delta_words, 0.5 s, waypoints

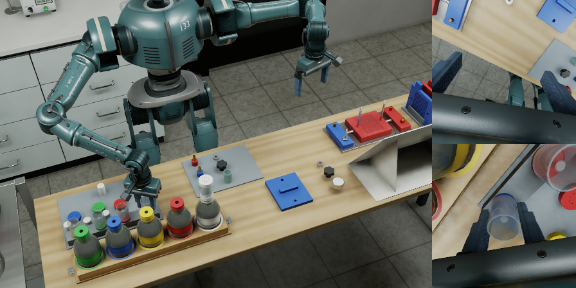R -277 1300 1076, 0 100 0, -97 0 25, 37. L 286 1050 1375, 0 100 -1, -81 -1 -59, 110. Base. Camera 2169, -2 69 72, 100 3 0

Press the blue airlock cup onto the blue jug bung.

R left 1 up 39 near 3 close 9 L right 0 B500500500
